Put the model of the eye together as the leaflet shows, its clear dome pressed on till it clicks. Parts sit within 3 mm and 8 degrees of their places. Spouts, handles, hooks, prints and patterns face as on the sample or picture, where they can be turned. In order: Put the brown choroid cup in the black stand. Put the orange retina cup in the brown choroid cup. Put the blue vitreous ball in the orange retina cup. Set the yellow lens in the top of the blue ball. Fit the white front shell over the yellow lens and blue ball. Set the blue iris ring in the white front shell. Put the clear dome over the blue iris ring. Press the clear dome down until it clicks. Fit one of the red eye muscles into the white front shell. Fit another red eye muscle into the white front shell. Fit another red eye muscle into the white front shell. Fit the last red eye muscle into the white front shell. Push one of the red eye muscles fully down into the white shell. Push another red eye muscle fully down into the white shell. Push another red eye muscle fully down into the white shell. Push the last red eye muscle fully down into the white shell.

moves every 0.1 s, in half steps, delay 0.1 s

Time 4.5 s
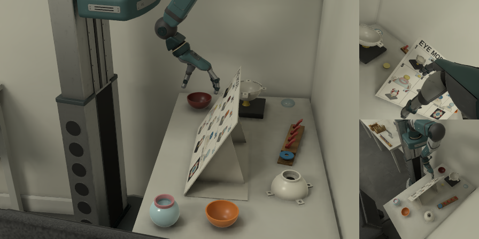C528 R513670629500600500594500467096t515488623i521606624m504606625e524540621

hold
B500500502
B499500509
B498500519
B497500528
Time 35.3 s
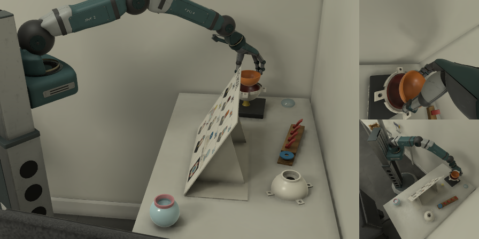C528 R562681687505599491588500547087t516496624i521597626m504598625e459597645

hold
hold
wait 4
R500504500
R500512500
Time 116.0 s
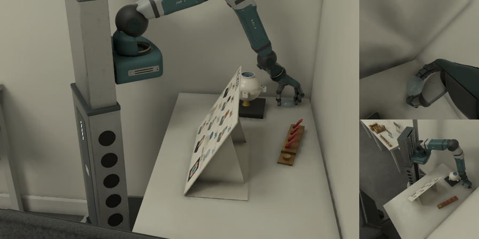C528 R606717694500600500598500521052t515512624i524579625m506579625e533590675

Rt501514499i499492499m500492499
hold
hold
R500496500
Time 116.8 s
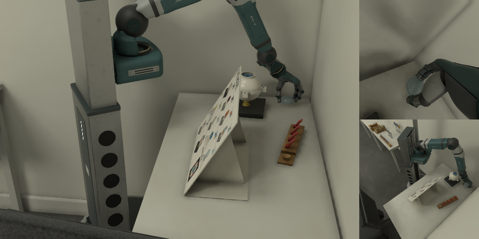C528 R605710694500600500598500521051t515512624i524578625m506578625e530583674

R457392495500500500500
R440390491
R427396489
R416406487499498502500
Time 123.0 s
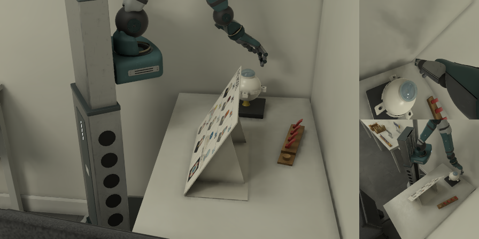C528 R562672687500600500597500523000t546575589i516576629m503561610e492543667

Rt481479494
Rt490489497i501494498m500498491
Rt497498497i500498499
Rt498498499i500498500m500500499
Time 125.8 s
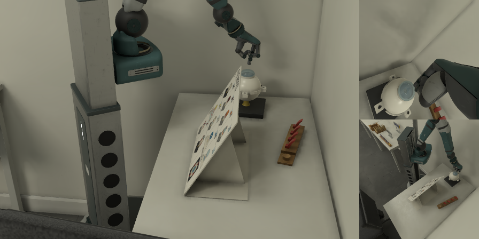C528 R562668687500600500597500523000t522544581i517550625m506544574e488541666

Ri500498499
Ri500499500
hold
Ri500498500
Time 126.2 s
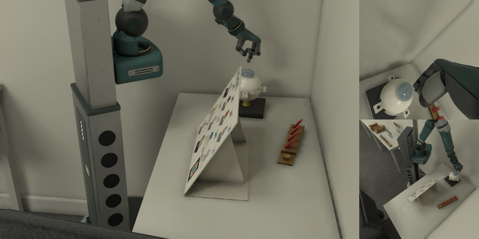C528 R562667687500600500597500523000t522544581i517548625m506544574e488541665

Rt506505504i499513503m500500505
Rt520521508i498547502m498511532
Rt529535506i503577489m497554551
Rt528543496i510577473m498597528
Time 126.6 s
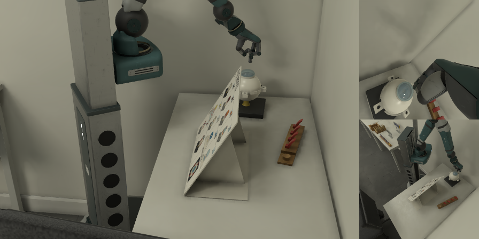C528 R562667687500600500597500523000t534556588i515575629m505547597e488541665

Rt516541483i509554468m500596493
Rt505527484i507523480
Rt502511489i503504496m501514489
Rt499503498i501490508m501496502
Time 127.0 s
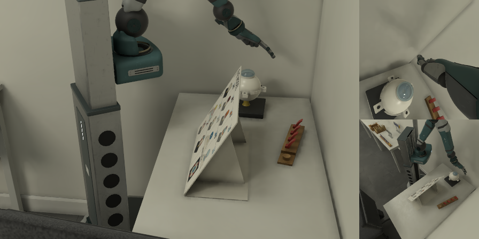C528 R562667687500600500597500523029t559602574i526642599m504650606e488541665

Rt502498502i498469515m501478512
Rt503495505i497452508m500456511
Ri498455498m500446501
Rt504496502i499471491m500459493
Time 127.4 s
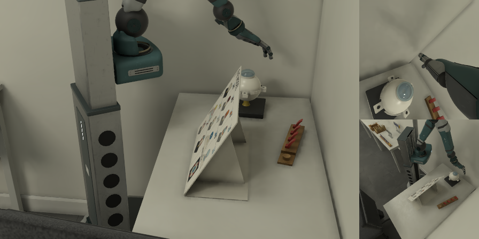C528 R562667687500600500597500523000t561599577i524599613m505614620e488541665

hold
Rt502498501
hold
Ri500491495m500489494
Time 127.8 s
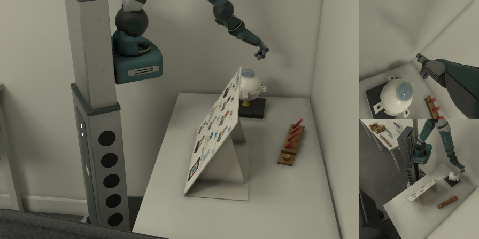C528 R562667687500600500597500523000t564596579i523580605m505584612e488541665

Rt500500501i500493495m500492494
Rt498501500i500493496m500492495
Rt496502500i499493496m500493496
Rt497501500i499493495m500492495
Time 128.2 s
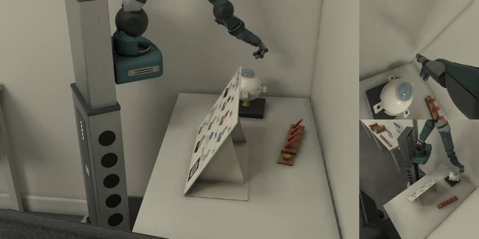C528 R562667687500600500597500523000t563597579i523570599m505573605e488541665

Rt502499500i500498500m500498499
hold
Rm500502502
hold
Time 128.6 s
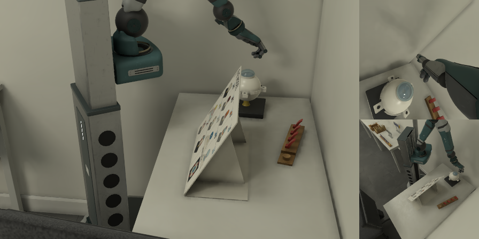C528 R562667687500600500597500523000t564596580i523568599m505571604e488541665

Rt507493502m500489504
Rt503489506m500488499
Rt507485507m500486489
Rt523468510m500487488
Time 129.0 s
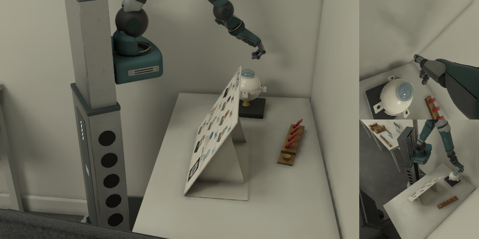C528 R562667687500600500597500523000t568586585i523568599m504558601e488541665

Rt528459507m501489487
Rt521457507m500491487
Rt507461508m500492486
Rt500464506m500494486
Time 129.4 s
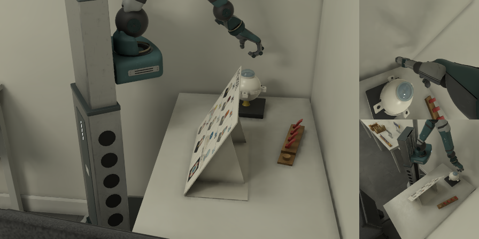C528 R562667687500600500597500523004t595538595i523568599m505545584e488541665

Rt494464506m500496486
Rt490464504m500498487
Rt487474505m500498489
Rt483484508
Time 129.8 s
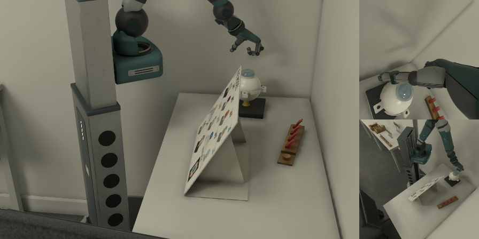C528 R562667687500600500597500523044t585496603i523568599m505541567e488541665

Rt481492510
R500498500t480495510
R501494498t480497508
R508492492496498501500t480498507
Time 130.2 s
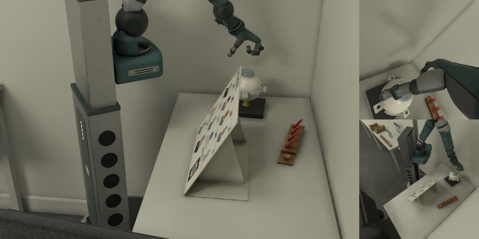C528 R562667686500600500597500523052t560487615i523568599m505540564e488540665

R524496475488490508500t479499506
R542502458479482514500t477500505
R553512444474476517500t477501504
R558520437472472520500t476502502
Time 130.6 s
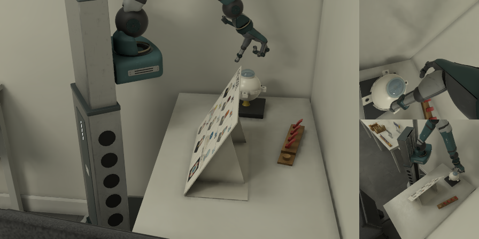C528 R570667678492599485593513533053t532486622i523568599m505540564e493543664

R561526434475470521500
R561528434477470521500t491501500
R558532432481468522500
R557536433483468521500
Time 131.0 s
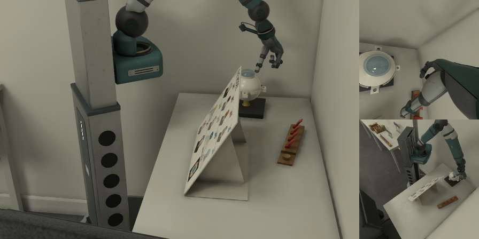C528 R582673663482592465580534549051t516488623i523568599m505540564e508552661

R557540435485466523500
R557544435487466522500
R555548435491464521500
R552550438493464521500
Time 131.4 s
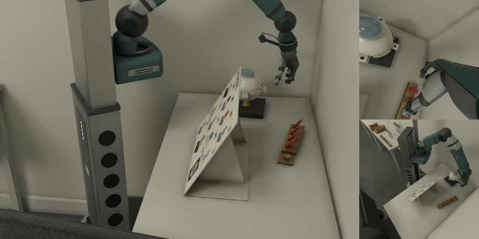C528 R596684647477584450554553565051t515488623i523568599m505540564e523568656

R550558441495466520500
R549564443497468519500
R538566457500474515500
R525560470500482508500
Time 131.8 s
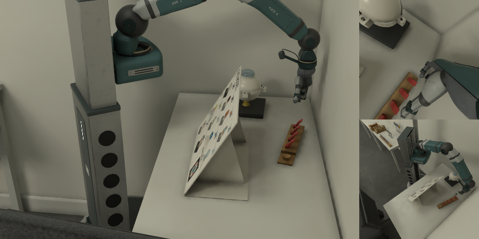C528 R604696637477580445533560573051t515488623i523568599m505540564e534590650

R513540486501492504500
R505522497
R502508499
hold
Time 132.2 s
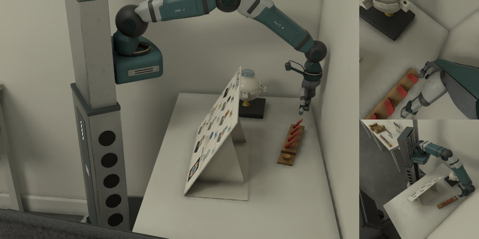C528 R606702635478580444529560574051t515488623i523568599m505540564e537597649

hold
hold
Rt503519502
Rt502530503
Rt501538503
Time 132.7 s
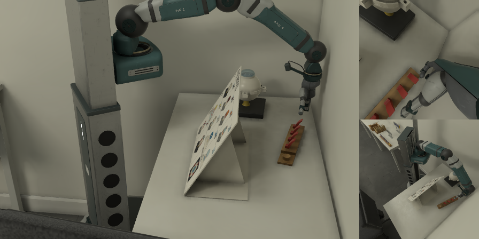C528 R606702635478580444529560574041t517498625i523568599m505540564e537597649

Rt500525501
Rt500515500
Rt500505500
Rt500500501
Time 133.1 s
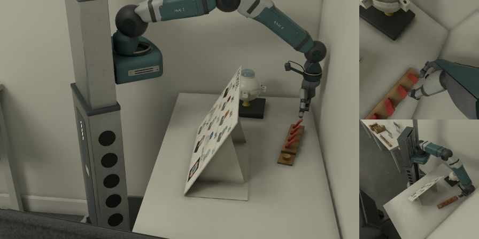C528 R606702635478580444529560574011t517529627i523568599m505540564e537597649

Rt500499500
Rt500501499
Rt501504499
Rt501505499
Rt500502499
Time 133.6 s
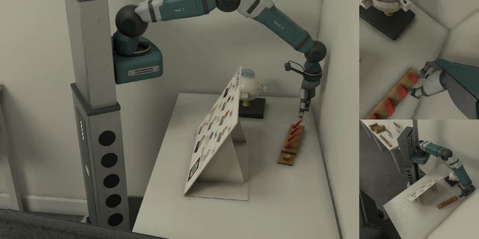C528 R606702635478580444529560574007t518532626i523568599m505540564e537597649

Rt500501499
Rt500502499
Rt501503499
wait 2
R500506500500500500500t500498500
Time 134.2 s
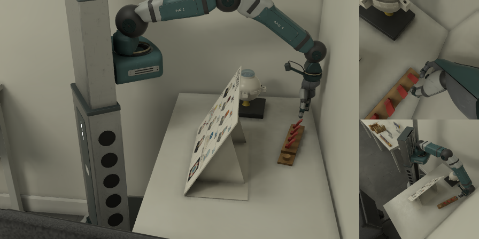C528 R606702635478580444529560574004t519536625i523568599m505540564e537597649

R499512498
R498526499500502500500
R497538497t500498500
R497536497500502500500
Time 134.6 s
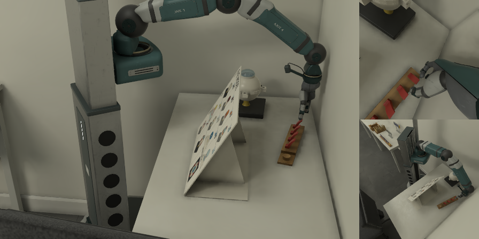C528 R605706635477580444530560574006t518534625i523568599m505540564e537601649

R499526498t500499500
R499512498
R497506497t500499500
hold
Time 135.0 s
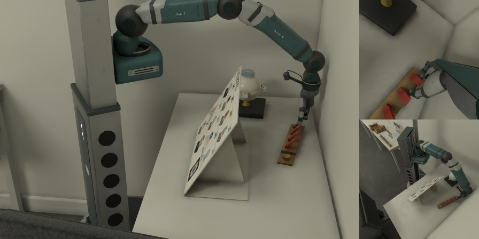C528 R605711634477580444530560574007t519532625i523568599m505540564e538603649

hold
Rt501501500
hold
Rt500498500
Rt500498500
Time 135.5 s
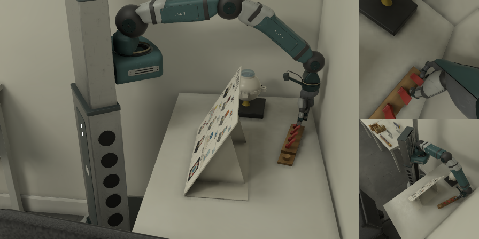C528 R605711634477580444530560574008t519531625i523568599m505540564e538603649

Rt500501500
Rt501504500
hold
Rt501504499
Rt501504499
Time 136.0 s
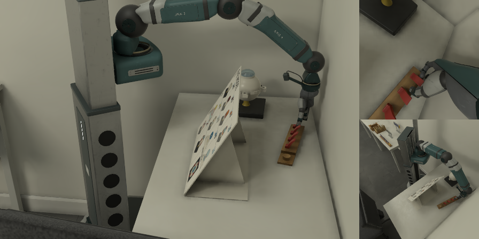C528 R605711634477580444530560574005t520535625i523568599m505540564e538603649

Rt501504499
Rt501504499
Rt501504499
Rt501504499
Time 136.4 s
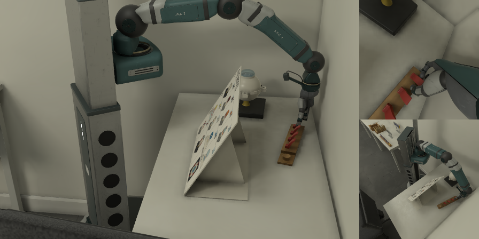C528 R605711634477580444530560574000t521539623i523568599m505540564e538603649

Rt501504499
Rt501504499
Rt501504499
Rt501504499
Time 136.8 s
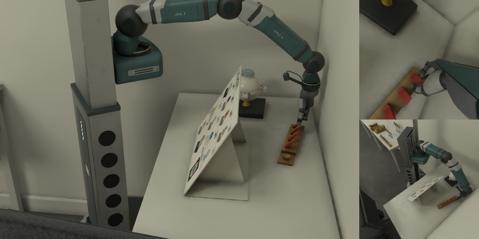C528 R605711634477580444530560574000t522544622i523568599m505540564e538603649

Rt501505498
hold
hold
R500496500
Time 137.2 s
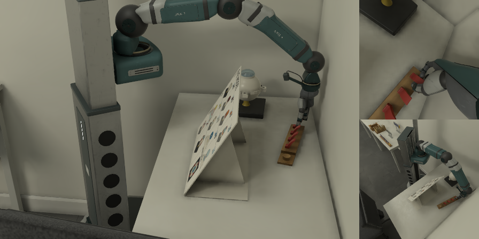C528 R605711634477580444530560574000t523546622i523569599m505540564e538603649

R500488500
R500470500
R495452503500506500500
R479440514500522500500
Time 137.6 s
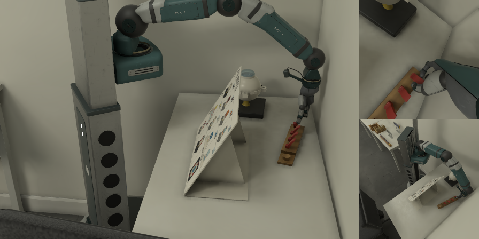C528 R604703635475580445533560573000t523546622i523569599m505540564e537598649

R462436527500540500500
R451442532500550500500
R449452532500554500500
R451462532501554502500
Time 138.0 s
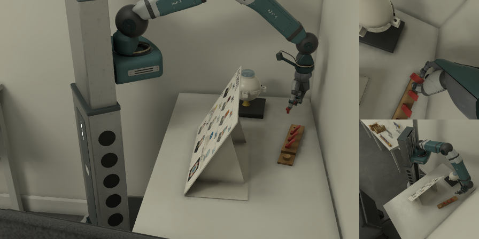C528 R594692641460580456555560558000t523546622i523569599m505540564e531581651

R454466531501556502500
R456470528501558502500
R458472528500558500500
R460474527500558500500
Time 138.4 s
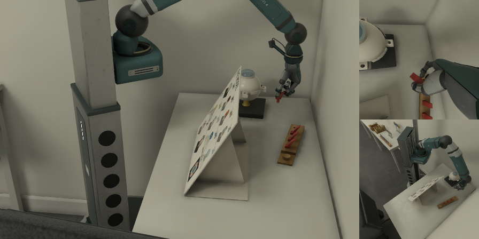C528 R584686648445580477574560531000t523546622i523569599m505540564e525570653

R462474527500558500500
R464476526501558502500
R467478525501558502500
R472480526500558500500
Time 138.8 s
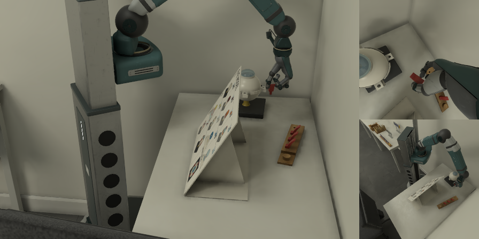C528 R576681655440580503580560497000t523546622i523569599m505540564e518562654

R472480526500560500500
R474482526501560502500
R476482527501560502500
R480484526500558500500
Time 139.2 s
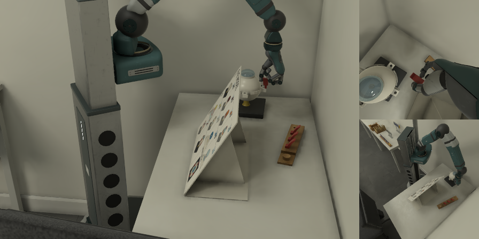C528 R570677662447580529570560462000t523546622i523569599m505540564e512556656

R483486527500558500500
R485486529500560500500
R488488532500560500500
R492490533501560502500
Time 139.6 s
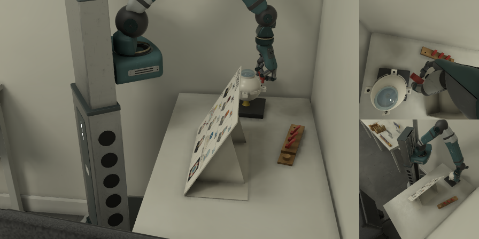C528 R567673670468580551544560433000t523546622i523569599m505540564e507552659

R497492534501560502500
R500496537500558500500
R503498541500558500500
R506504544500560500500
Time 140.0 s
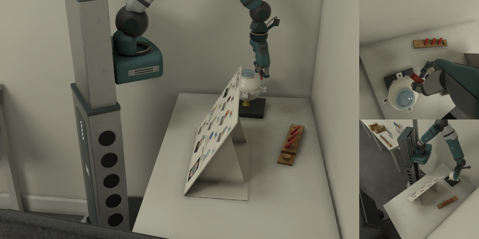C528 R568673678489580559515560422000t523546622i523569599m505540564e505550663

R511512547500558500500
R513526542500550500500
R511536534500540500500
R508532521500522500500
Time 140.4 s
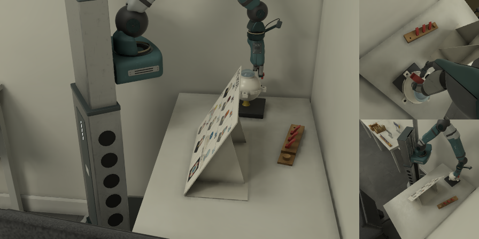C528 R571678687511580559485560422000t523546622i523569599m505540564e508553668

R502520508500508500500
R500508500
hold
hold
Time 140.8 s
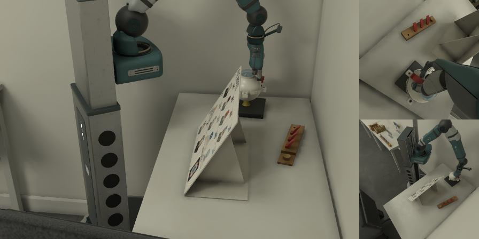C528 R572680688513580559482560422000t523546622i523569599m505540564e510555669

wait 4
R502504499
R506508498500502500500
R509516495
R509522495500502500500
